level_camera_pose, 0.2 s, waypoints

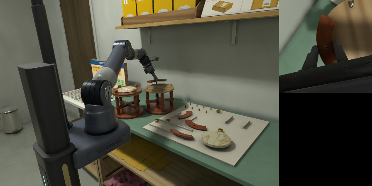R 102 370 1477, 47 88 6, 12 0 -99, 38. Base. Camera 583, -2 31 95, 100 7 0
R526593619547588506512500401038 B500500500

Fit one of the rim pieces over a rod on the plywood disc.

R526593619547588506512500401028
